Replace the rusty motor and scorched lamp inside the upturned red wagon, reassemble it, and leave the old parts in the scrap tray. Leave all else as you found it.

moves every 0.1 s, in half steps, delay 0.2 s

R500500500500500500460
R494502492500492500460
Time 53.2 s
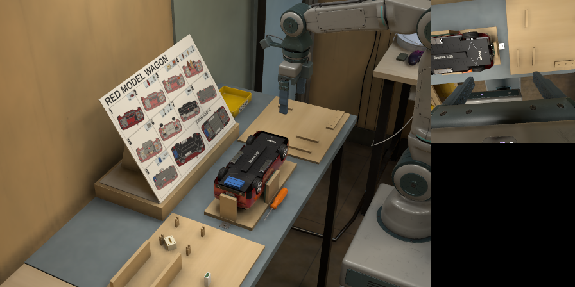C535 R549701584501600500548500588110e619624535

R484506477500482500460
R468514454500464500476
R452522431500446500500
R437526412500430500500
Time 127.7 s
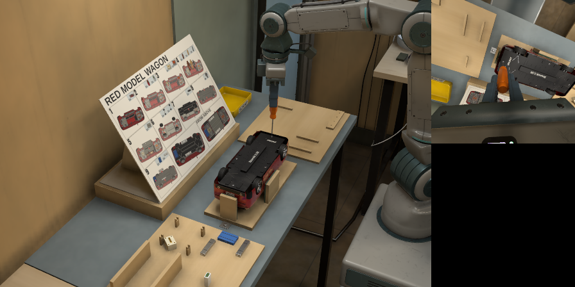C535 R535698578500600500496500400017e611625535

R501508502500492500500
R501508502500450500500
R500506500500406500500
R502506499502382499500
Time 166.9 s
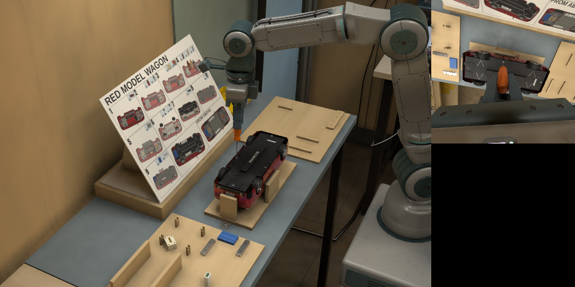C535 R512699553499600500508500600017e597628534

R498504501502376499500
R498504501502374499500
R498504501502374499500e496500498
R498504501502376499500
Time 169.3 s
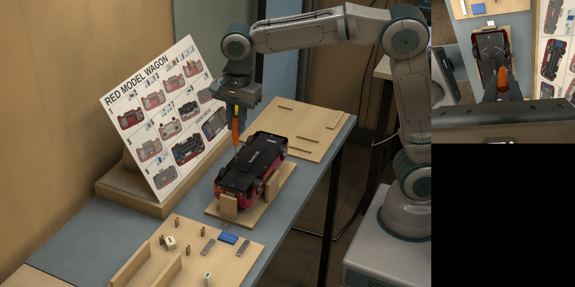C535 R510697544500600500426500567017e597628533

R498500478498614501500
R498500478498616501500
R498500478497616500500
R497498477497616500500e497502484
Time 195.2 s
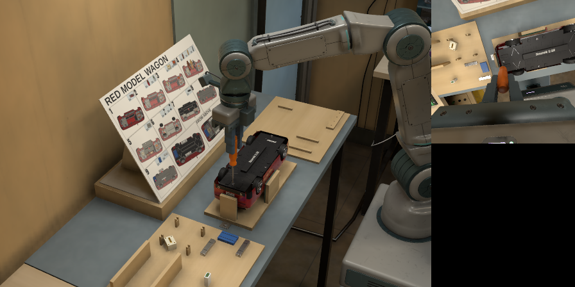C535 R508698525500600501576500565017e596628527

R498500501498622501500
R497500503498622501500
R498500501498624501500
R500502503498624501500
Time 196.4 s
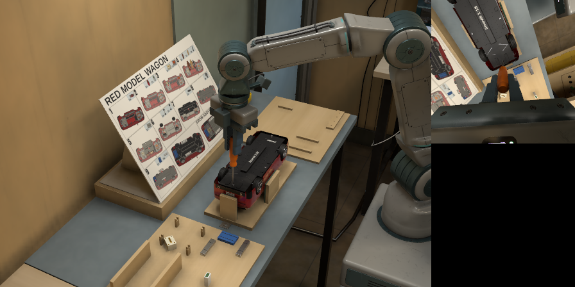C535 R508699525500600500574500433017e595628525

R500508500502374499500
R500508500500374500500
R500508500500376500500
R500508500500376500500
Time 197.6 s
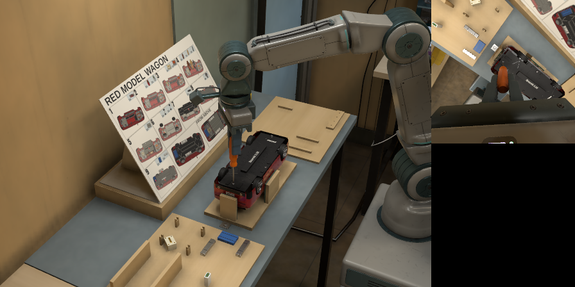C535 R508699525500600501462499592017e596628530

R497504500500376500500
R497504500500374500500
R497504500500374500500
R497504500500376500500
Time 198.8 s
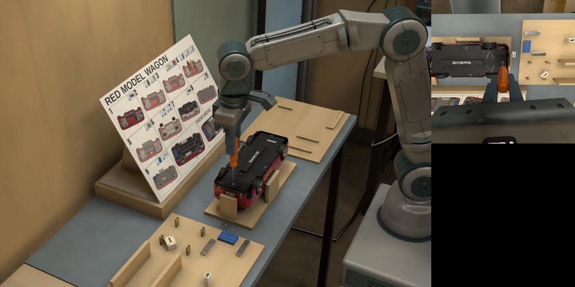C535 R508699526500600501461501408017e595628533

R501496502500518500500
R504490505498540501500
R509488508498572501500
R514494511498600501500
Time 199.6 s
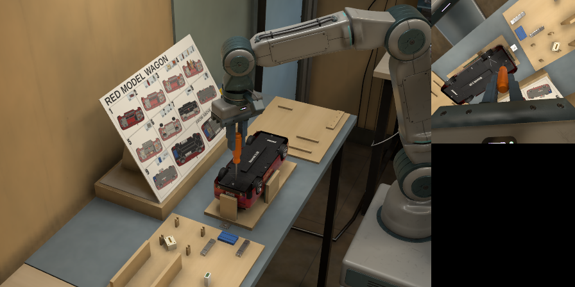C535 R511697528500600501407500464017e599627532

R516498513500616500500
R516500513500614500500
R517500515498614501500
R516498513498616501500
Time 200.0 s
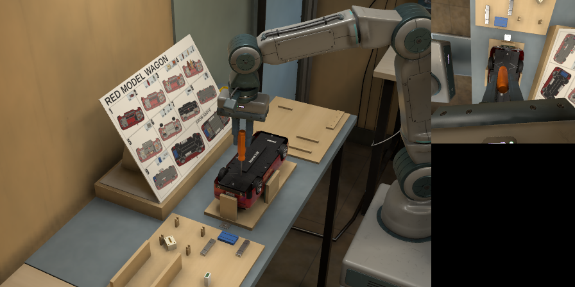C535 R514697531500600501412500547017e602626532

R516500513497616500500
R516500513499616498500
R516498513500616500500
R516500513500616500500
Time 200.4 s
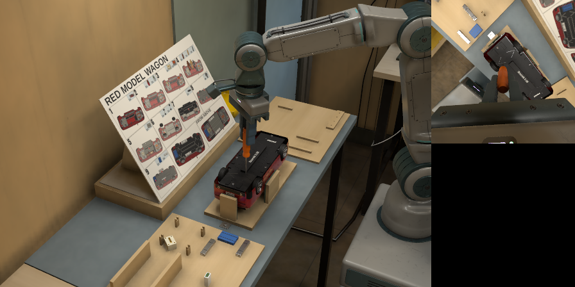C535 R517697534500600500476500597017e605626532

R516502513498614501500
R516500513498614501500
R516498513498616501500
R516500513500616500500
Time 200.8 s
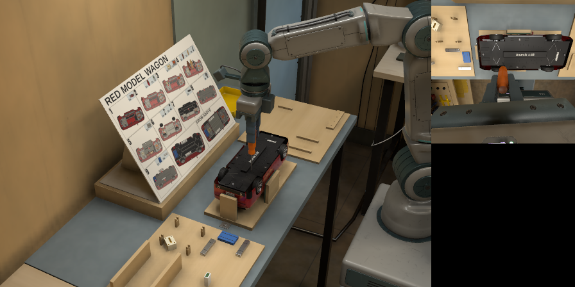C535 R521697536500600500557500582017e608625532

R514500514500616500500
R514500514498616501500
R517500515498614501500
R517498515500614500500
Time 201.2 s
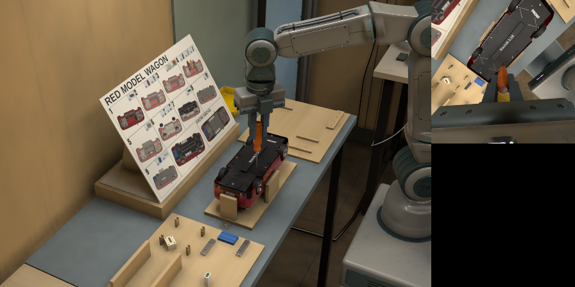C535 R524697539500600500599500512017e611625533

R514498514500616500500
R514500514500614500500
R514504511498604501500
R509506508498588501500
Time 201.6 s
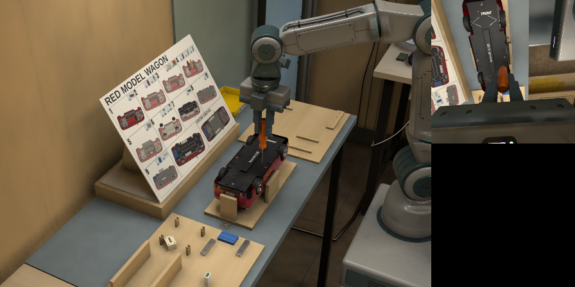C535 R527697542500600500575500434017e614624533

R504504505500554500500
hold
R500500500500504500500
hold
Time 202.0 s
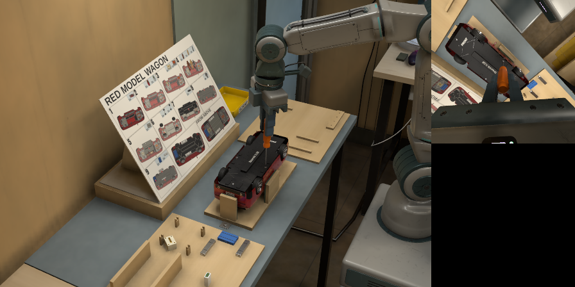C535 R529698544500600500532500405017e615624533

R500500500
hold
R500504500
R499506498
R499508498
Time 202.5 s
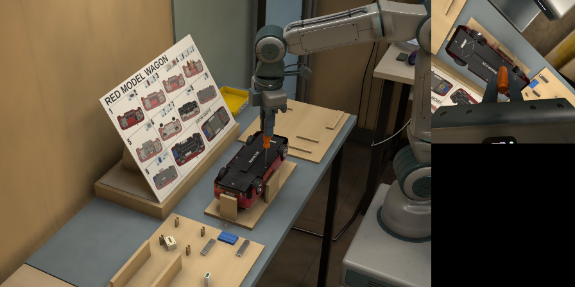C535 R529698544500600500531500405017e615624533

R502508499
R503508500
R500506500
hold
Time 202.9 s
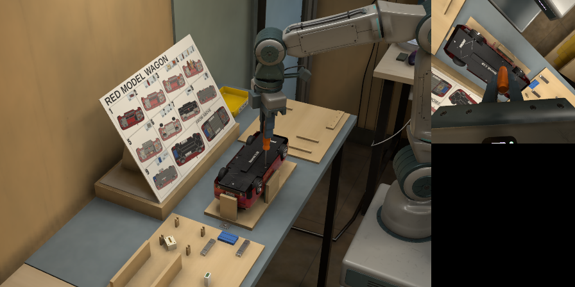C535 R529700543500600500531500405017e615624533

hold
hold
R500506500
R500506500500492500500
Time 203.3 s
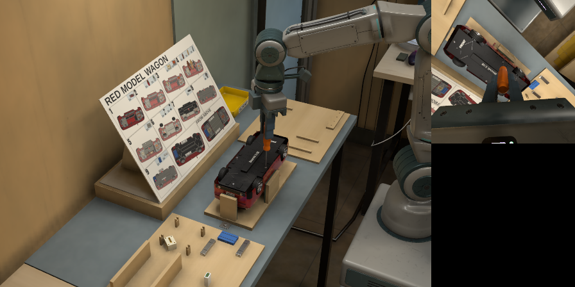C535 R529700543500600500531500405017e615624533

R500506500500450500500
R500506500500404500500
R502506499500382500500
R502506499500376500500
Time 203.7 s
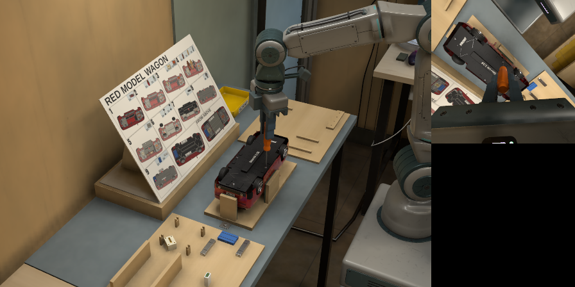C535 R529700543500600500544500410017e615624533

R502506499502376499500
R502506499502376499500
R500506500500376500500
R500506500500376500500
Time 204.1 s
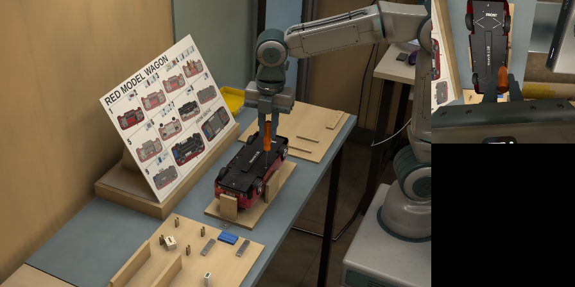C535 R529700543500600501599500487017e616624533

R500506500500376500500
R500506500500376500500
R501506502500376500500
R501506502500376500500
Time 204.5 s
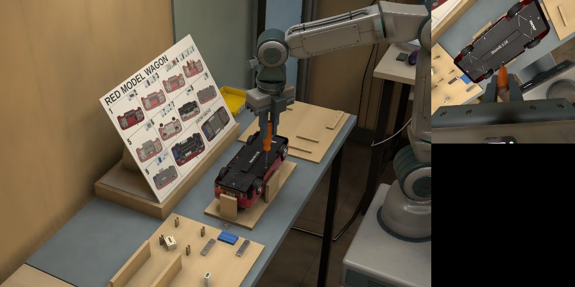C535 R530700543500600501572500570017e616624533

R501506502502374499500
R498506501502374499500
R500506503500376497500
R500506503500376497500
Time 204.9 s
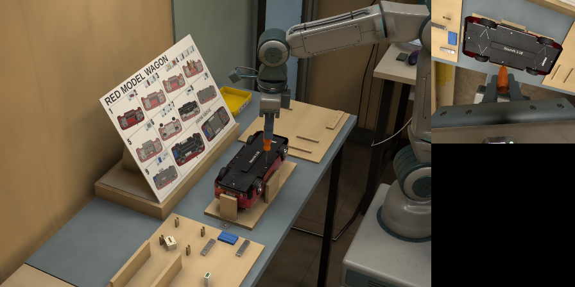C535 R530700543500600501489499599017e616624533

R500506503502376499500
R498506501502376499500
R498506501502376499500
R498506501502376499500
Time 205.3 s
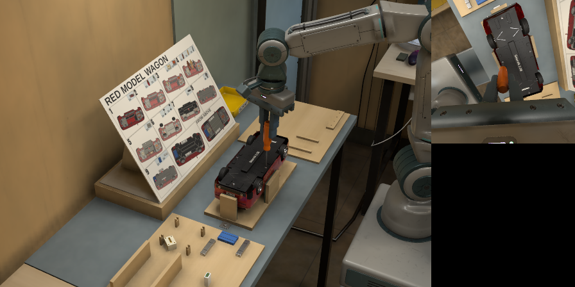C535 R530700544500600500422499563017e616624533

R498506501502376499500
R498506501502376499500
R498506501502376499500
R497504500502384499500
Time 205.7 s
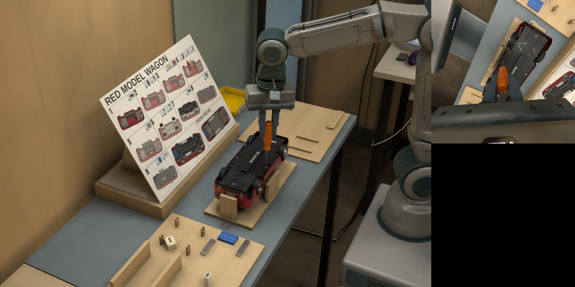C535 R529700544500600500405500468017e616624533

R498498501502426499500
R500492500500478500500
R501492502500544500500
R501496502500594500500
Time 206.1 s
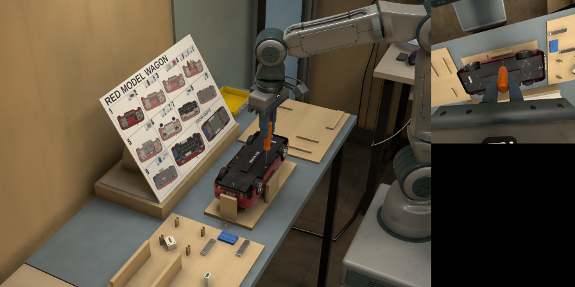C535 R529699544500600500444500417017e615624533

R501500502500618500500
R503500500498622501500
R503500500498622501500
R503500500498622501500
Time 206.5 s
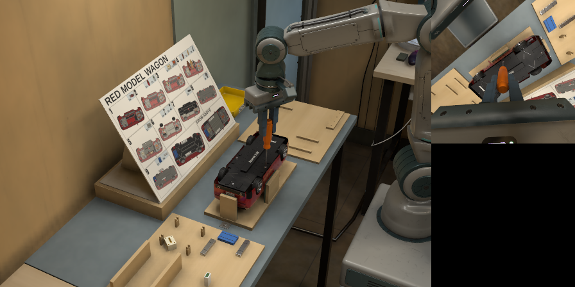C535 R529699544500600501405500469017e616624533

R502498499499622498500
R503498497499622498500
R500500497498622501500
R500500497498622501500
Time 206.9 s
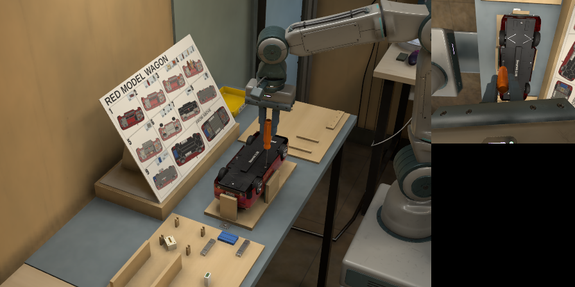C535 R530698544500600500416500555017e616624533

R502500499498624501500
R500500497500624500500
R500500497500622500500
R499500498498622501500
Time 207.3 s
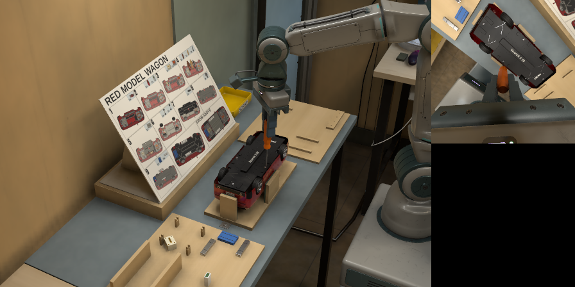C535 R530699544500600500491500600017e616624533

R497500500498624501500
R499500498498624501500
R499500498498622501500
R497500500498622501500
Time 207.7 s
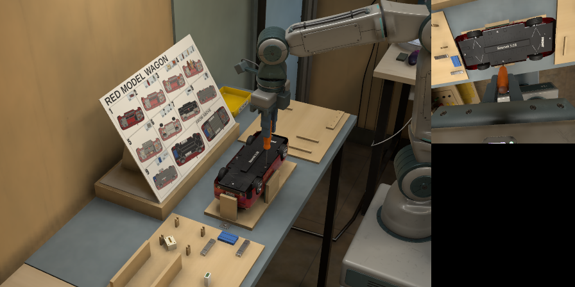C535 R530699543500600500573500569017e616624533

R498498501498622501500
R498500501498622501500
R498500501498624501500
R498500501497624500500
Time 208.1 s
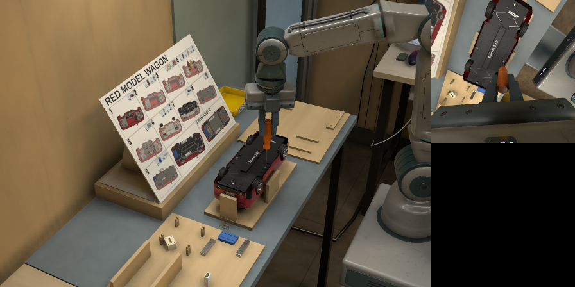C535 R529699543500600500599500487017e616624533

R498500501497622500500
R500502503500614500500
R498506501500574500500
R500510500500520500500
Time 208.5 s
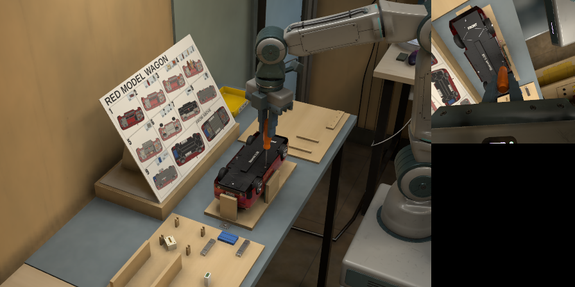C535 R529699543500600500552500414017e615624533

R500508500500454500500
R502504499500404500500
R500504497502382499500
R500504497502376499500
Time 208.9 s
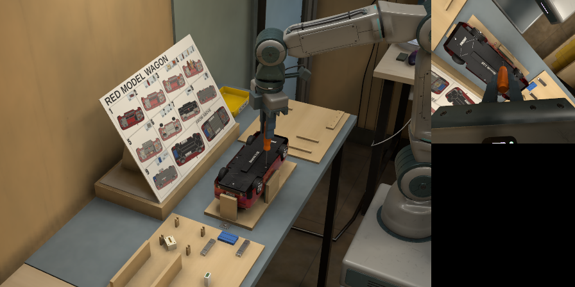C535 R529700543500600500553500415017e615624533

R502504499500374500500
R502504499500374500500
R502504499500376500500
R500504500500376500500
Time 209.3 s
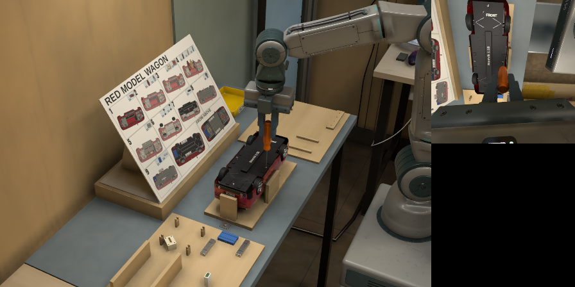C535 R529700543500600500599500488017e616624533

R500504500500374500500
R501504502500374500500
R503504500500376500500
R501504502502376499500
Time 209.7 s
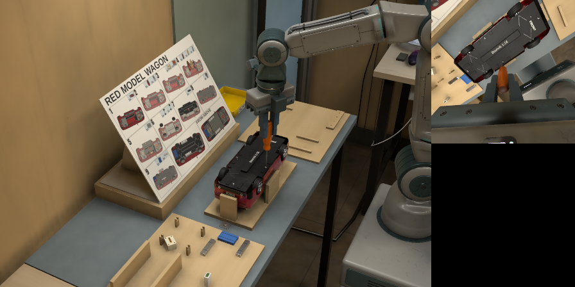C535 R530700543500600501571500570017e616624533

R500504500502374499500
R500504500502374499500
R500504503500374497500
R500504503502376499500
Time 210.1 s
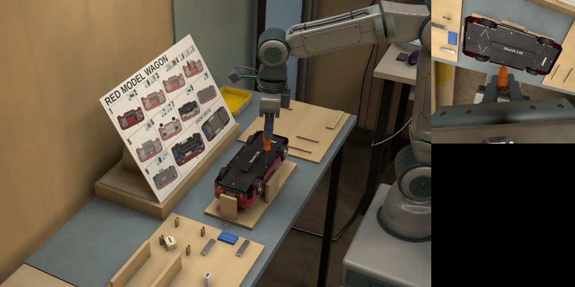C535 R530700543500600501501499600017e616624532

R500504503502376499500
R500504503502374499500
R498504501502374499500
R498504501502376499500
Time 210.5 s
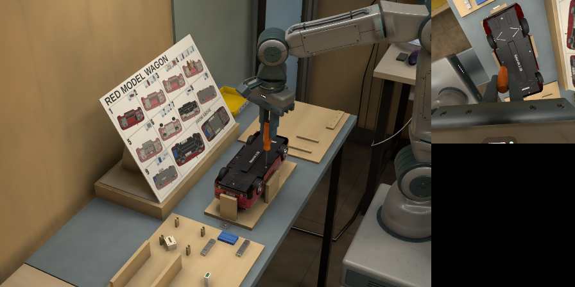C535 R530699544500600500423499563017e616624533

R498504501502376499500
R498504501502374499500
R497504500502374499500
R497504500502384499500
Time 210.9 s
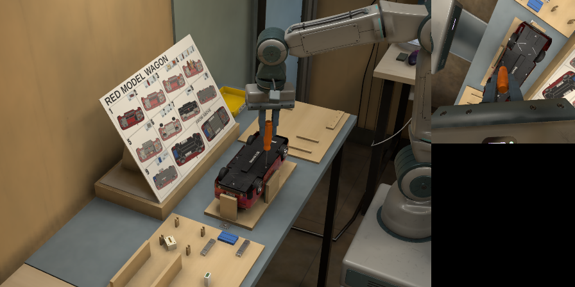C535 R529699544500600500405500468017e616624533

R498504501502426499500
R500504500500470500500
hold
hold
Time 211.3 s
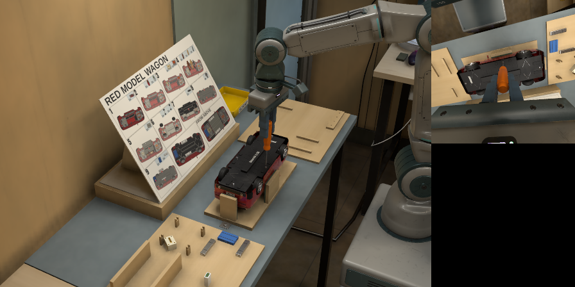C535 R529699544500600500445500417017e615624533

R500498500
R501492502500506500500
R503492500500548500500
R503496500500594500500
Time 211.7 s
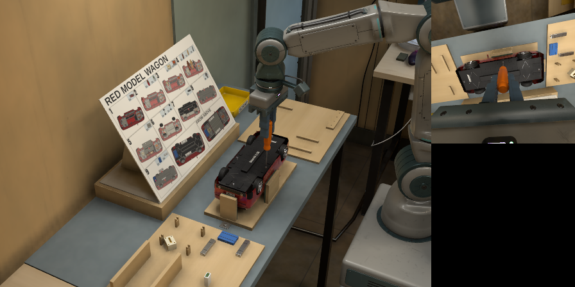C535 R529699544500600500445500416017e615624533

R503500500500618500500
R503500500500622500500
R503498500498622501500
R503500500498622501500
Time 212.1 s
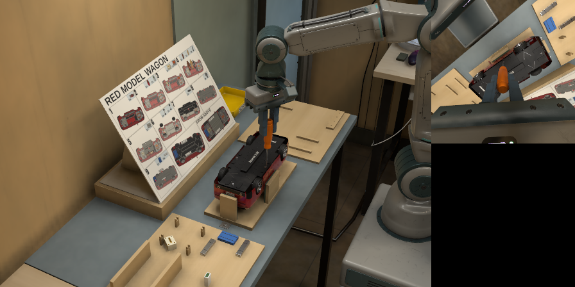C535 R530698544500600500405500469017e616624533

R503500500500624500500
R502500499500624500500
R500498497498622501500
R500500497498622501500
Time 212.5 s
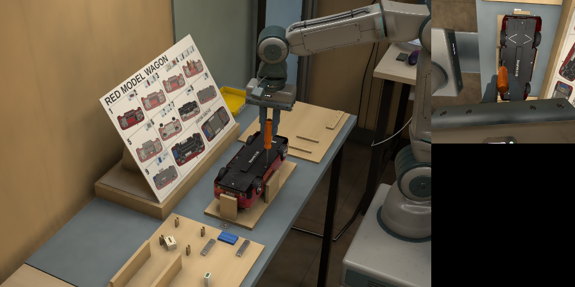C535 R530698544500600501417500555017e616624532

R500500497498624501500
R500500497497624500500
R500498497497622500500
R499500498500622500500
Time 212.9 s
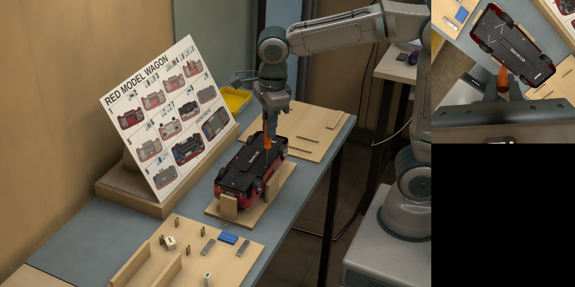C535 R530698543500600500491500600017e617624532

R497500497500622500500
R499500498498622501500
R497500500498624501500
R497500500498624501500
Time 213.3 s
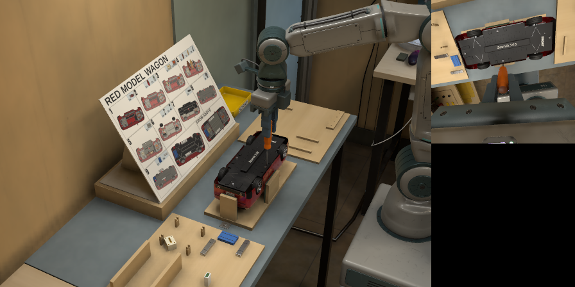C535 R530698543500600500572500569017e616624532

R497500500498622501500
R498500501498622501500
R498500501500622500500
R497500503500624500500
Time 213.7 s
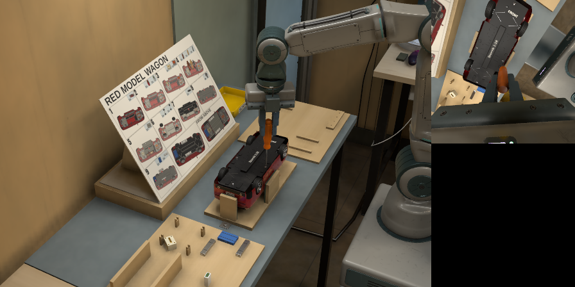C535 R529698543500600500600500498017e616624532

R498500504498624501500
R500502503498614501500
R501506502500572500500
R500510500500520500500
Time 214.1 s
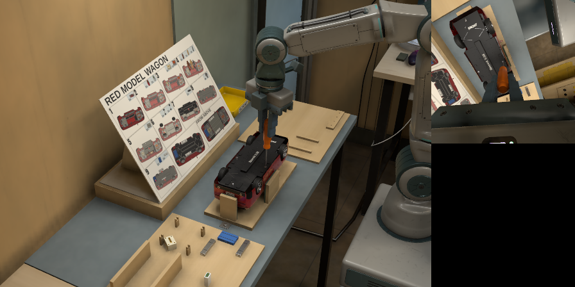C535 R529698543500600500552500414017e616624532

R500508500500456500500
R500504497500404500500
R500504497502380499500
R500504497502376499500
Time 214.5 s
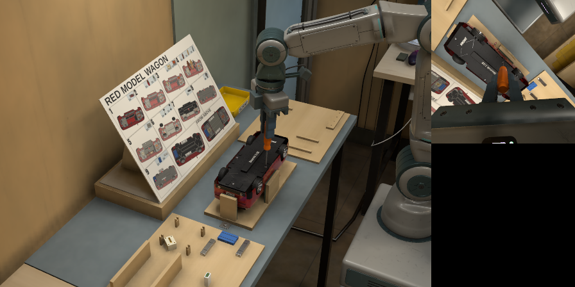C535 R529699543500600500553500415017e615624532

R500504497500376500500
R500504497499374498500
R502504499499374498500
R502504499500374500500
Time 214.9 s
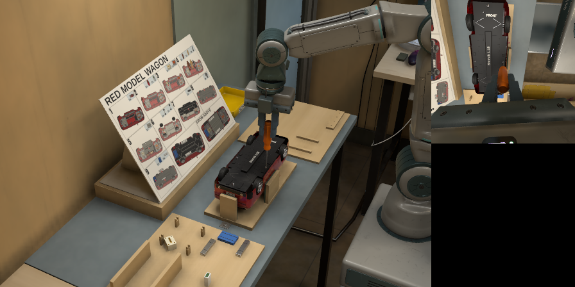C535 R529699543500600501597500476017e616624532

R503504500500376500500
R503504500500376500500
R503504500499374498500
R503504500500374497500
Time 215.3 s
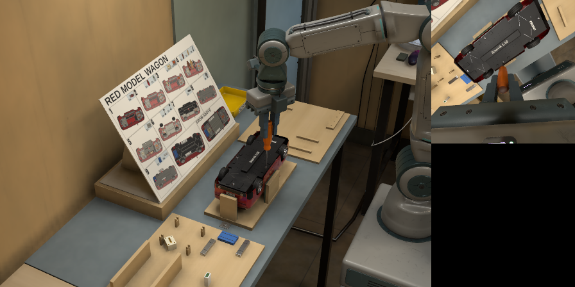C535 R530699543500600501572500570017e616624532

R502504499500376497500
R501504502500376497500
R501504502500374497500
R501504502500374497500
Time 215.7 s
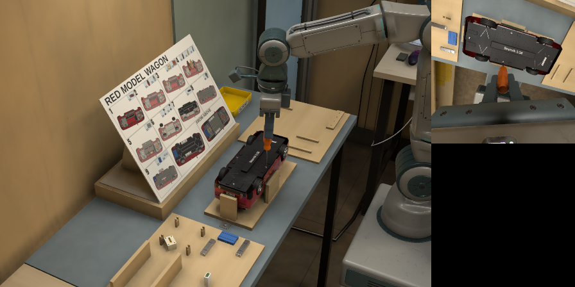C535 R530699543500600501490499600017e617624532

R501504502502374499500
R501504502500376497500
R498504501500376497500
R498504501500374497500
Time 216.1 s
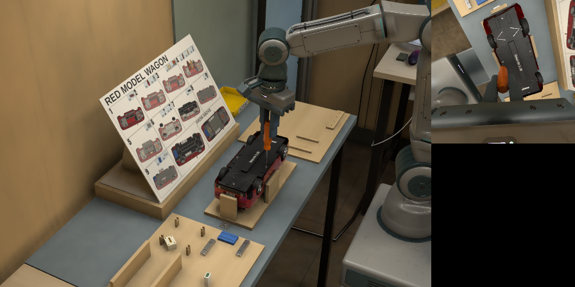C535 R530699544499600501416499554017e617624532

R498504501502374499500
R499504498502374499500
R497504500502376499500
R497504500502384499500
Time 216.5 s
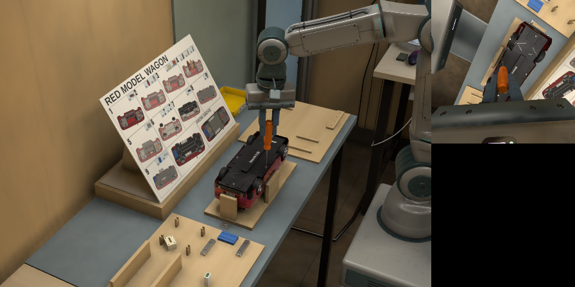C535 R530699544500600500405500468017e616624533

R500498500500424500500
R500492500500478500500
R501492502500544500500
R501496502500594500500
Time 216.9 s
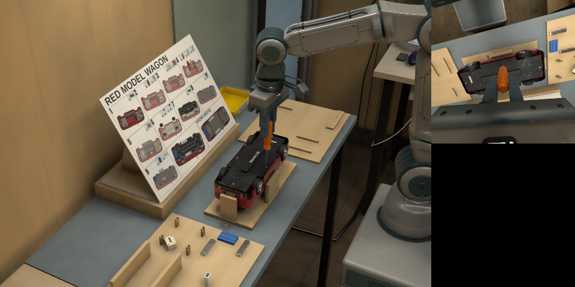C535 R529699544500600500445500417017e616624533

R503500500498616501500
R504500499498622501500
R503498500499622498500
R502498499499622498500
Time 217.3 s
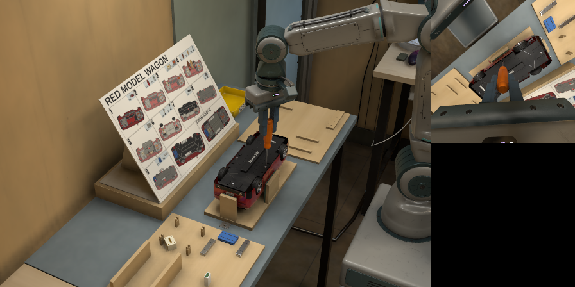C535 R530698544500600500405500469017e616624532

R502500499498622501500
R503500497498624501500
R502500499500624500500
R500500497500622500500
